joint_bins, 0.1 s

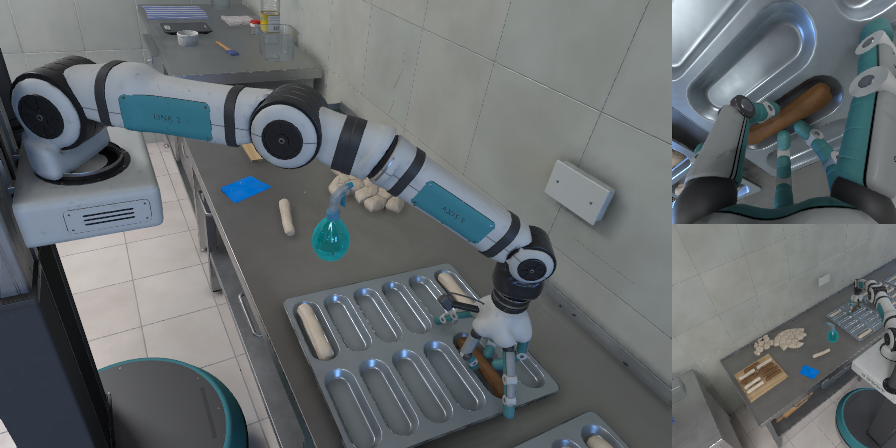R joints 36 80 36 0 63 -33, 657 -429 786, 0 0 -100, 100 -4 0, 28, tips 0 -22 147, 106 -35 135, 12 18 147, -13 17 146, -105 -34 135. Torso joints 700. Base. Camera 121 -796 1467, 39 72 -58, 90 -42 8

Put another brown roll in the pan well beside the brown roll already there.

128 128 128 128 128 128 47 128 128 128 128 128 128 128 128 128 127 129 128 128 128 128 128 128 128 128
